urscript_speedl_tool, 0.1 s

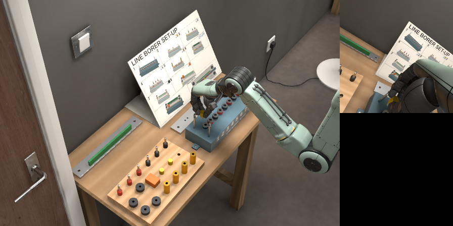R 113 1258 1173, -1 100 0, -66 -1 75, 7, tips 20 43 149, 31 69 150, 8 69 150, -14 52 68. Base. Camera 1426, 0 73 68, 100 0 0

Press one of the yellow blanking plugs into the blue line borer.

speedl(in_tool([-0.059, 0.003, 0.140, 0.00, 0.00, 0.00]), a=5)
rq_move(255)
set_thumb([0.000, 0.000, 0.000])
set_index([0.000, 0.000, 0.000])
set_middle([0.000, 0.000, 0.000])
set_ring([0.000, 0.000, 0.000])
set_base([0.000, 0.000, 0.00])
